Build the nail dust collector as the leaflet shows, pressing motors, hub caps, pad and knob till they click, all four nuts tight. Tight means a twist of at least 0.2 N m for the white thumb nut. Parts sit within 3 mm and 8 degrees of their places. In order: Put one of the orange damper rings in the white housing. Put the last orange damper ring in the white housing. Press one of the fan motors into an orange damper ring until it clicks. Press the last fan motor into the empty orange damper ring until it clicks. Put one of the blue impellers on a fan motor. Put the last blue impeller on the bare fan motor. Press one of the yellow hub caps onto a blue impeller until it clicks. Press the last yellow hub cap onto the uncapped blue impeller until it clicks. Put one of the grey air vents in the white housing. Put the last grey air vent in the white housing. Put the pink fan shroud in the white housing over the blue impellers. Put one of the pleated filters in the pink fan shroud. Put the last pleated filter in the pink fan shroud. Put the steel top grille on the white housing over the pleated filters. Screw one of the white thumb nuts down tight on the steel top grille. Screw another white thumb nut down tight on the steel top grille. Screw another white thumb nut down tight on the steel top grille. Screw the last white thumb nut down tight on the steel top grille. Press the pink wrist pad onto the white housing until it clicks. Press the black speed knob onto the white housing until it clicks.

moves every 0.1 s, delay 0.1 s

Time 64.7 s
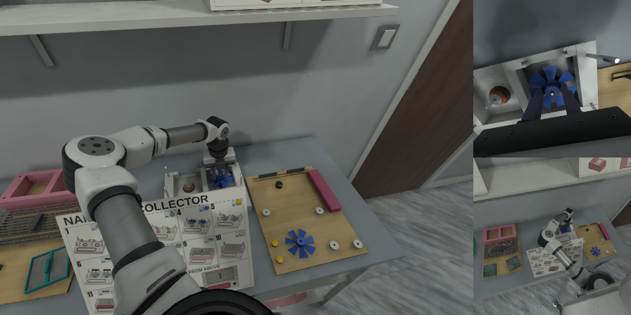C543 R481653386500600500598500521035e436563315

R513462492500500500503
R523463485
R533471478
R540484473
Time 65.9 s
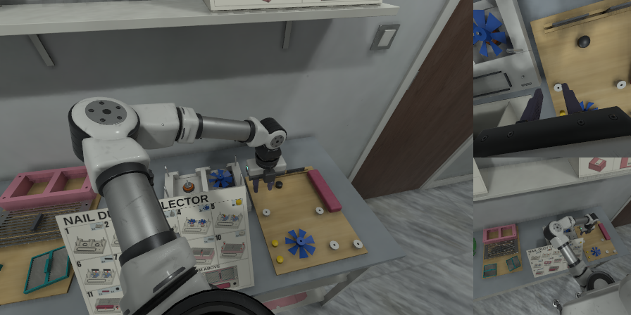C543 R523640357500600500598500521038e448548320

R532511460
R531511459
R530510458
R529510459
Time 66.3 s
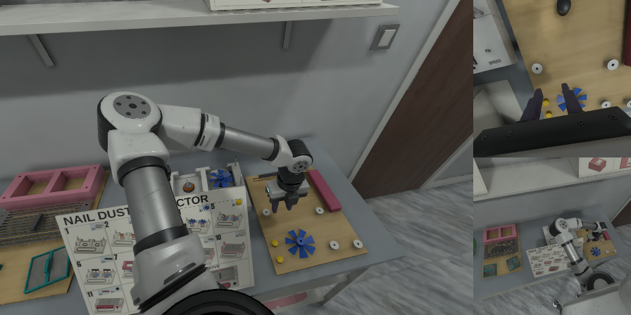C543 R537644340500600500598500521038e457549325

R526510463
R520508471
R514505480
R508502490
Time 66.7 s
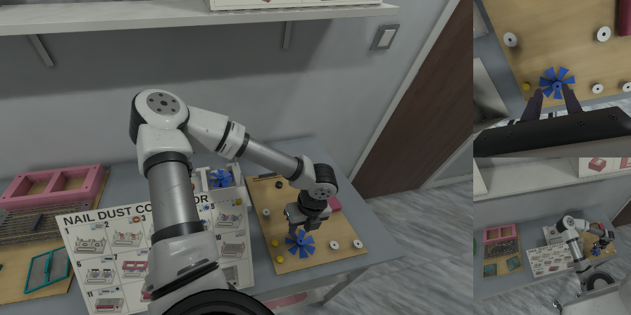C543 R547648326500600500598500521038e466550329

hold
R500500499
hold
R500500500
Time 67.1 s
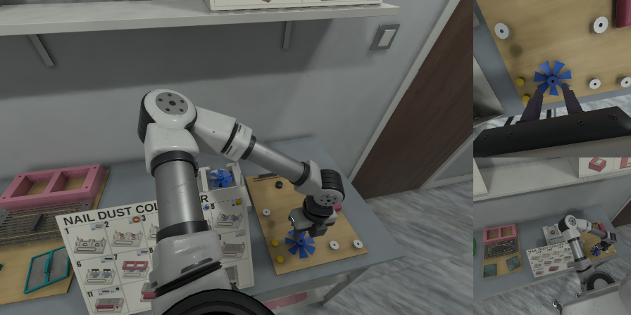C543 R548648324500600500598500521038e467551330

hold
hold
R501507501
R501514502
R501519502
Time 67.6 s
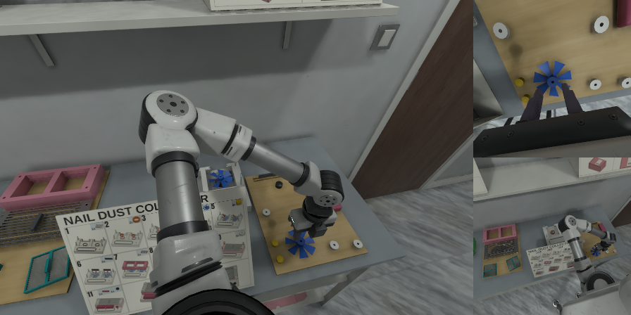C543 R548650324500600500598500521038e467551330

R501520501
R501518500
R500514500e506506503
R500509500
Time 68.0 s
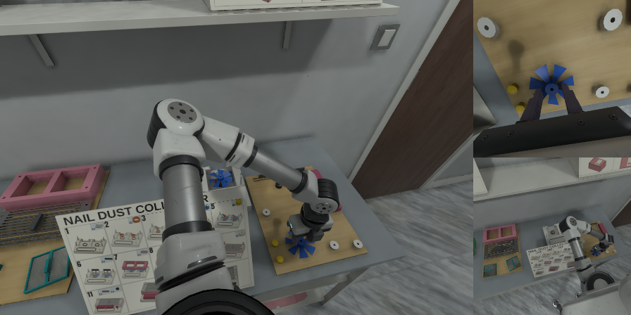C543 R549659325500600500598500521038e469557332

hold
hold
R499499500500500500477
hold
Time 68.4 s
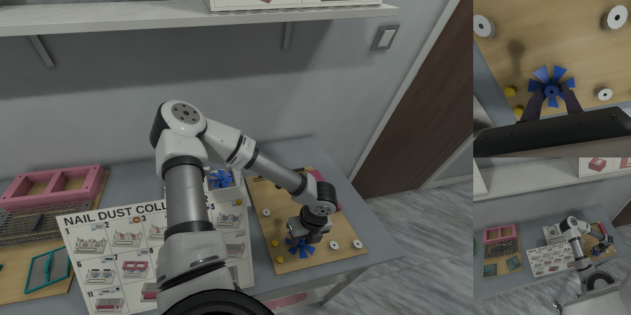C543 R549660325500600500598500521038e470557332

R500500500
hold
hold
hold
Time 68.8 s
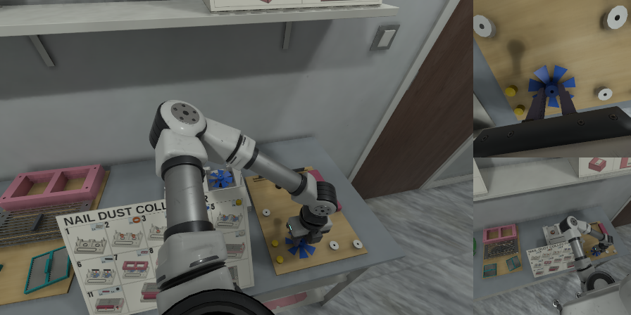C543 R549660325500600500598500521025e470557333

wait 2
R500490500
R500478501
R500463501
R499454502e485482490
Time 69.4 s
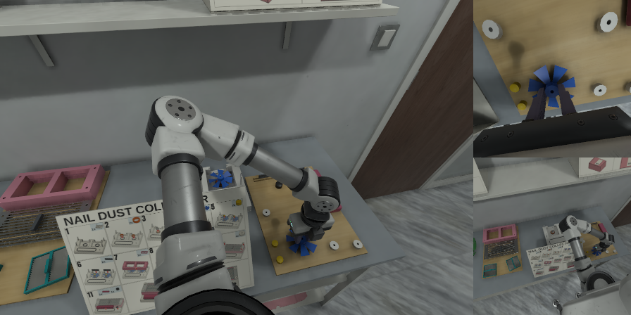C543 R549651325500600500598500521025e468552331

R491455512e475492488
R482463524e470495486
R474474536
R469482542
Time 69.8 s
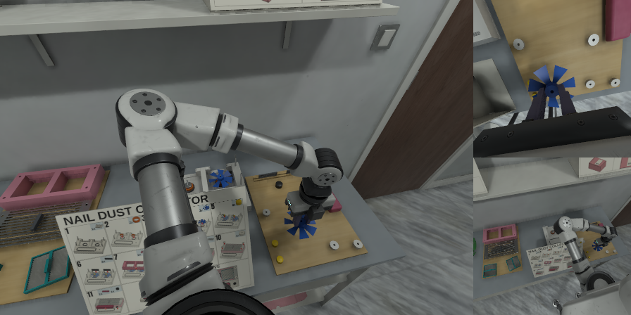C543 R542635334500600500598500521025e456548325

R467486543
R466486543
R464486541
R461487539
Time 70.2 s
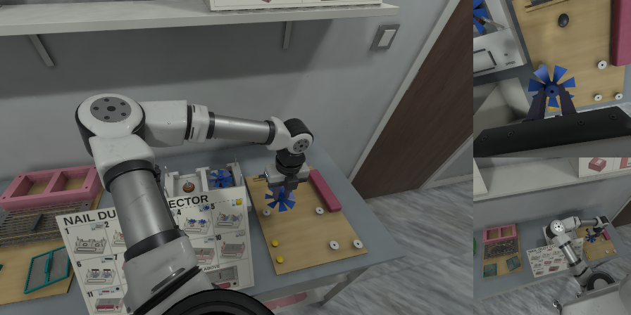C543 R528629351500600500598500521025e446548319

R457487533
R453487528
R449491523
R447495520
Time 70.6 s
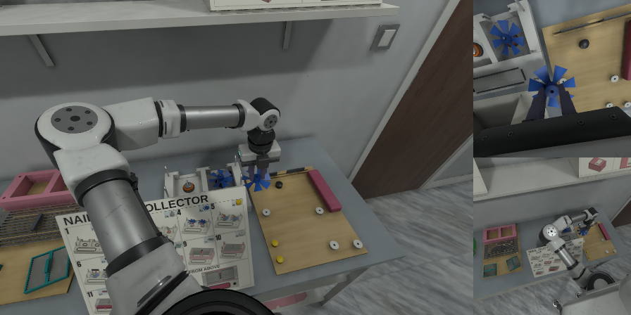C543 R508624363500600500598500521025e436548311

R446499517
R447501516
R447505515
R446508515
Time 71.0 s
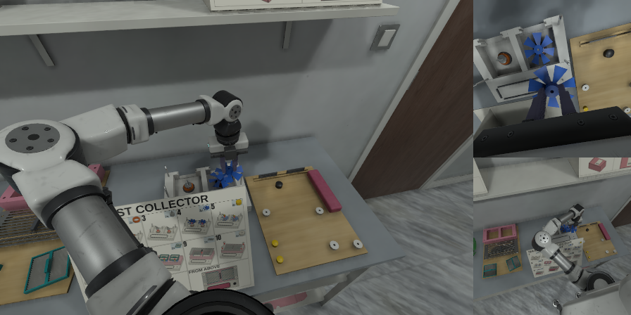C543 R488624369500600500598500521025e429549304

R446511515e486507485
R447512515
R447513515
R449515515
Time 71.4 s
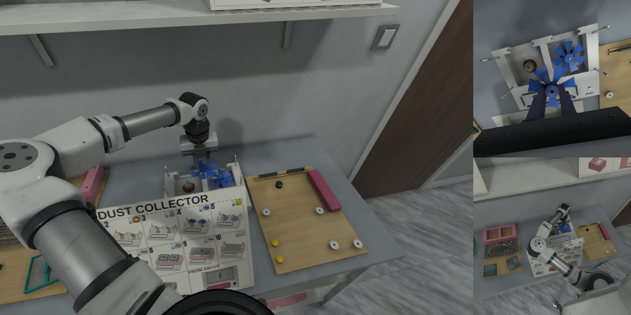C543 R466628375500600500598500521025e423553298

R459524512
R473533508
R487532504
R496524501
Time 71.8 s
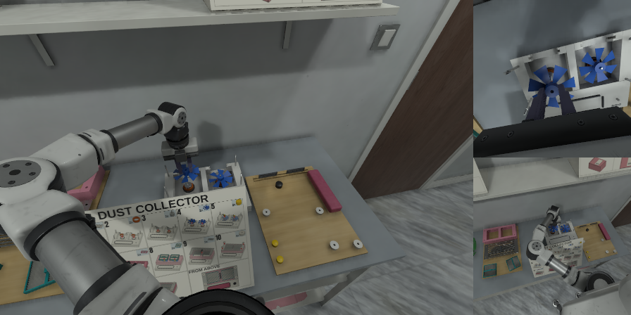C543 R450641380500600499598500521025e420562297

R500513500
R501506500
hold
hold
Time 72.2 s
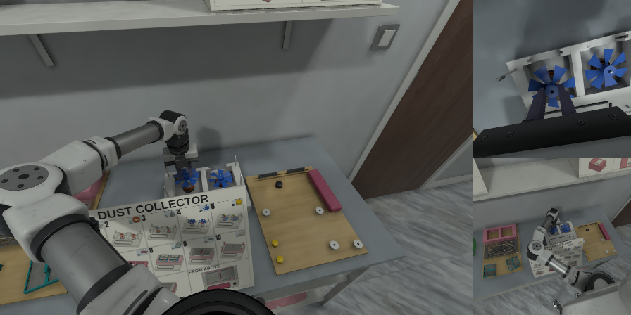C543 R450644380500600500598500521025e420564298

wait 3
R499505499
R499509498
R499509498
R500505499
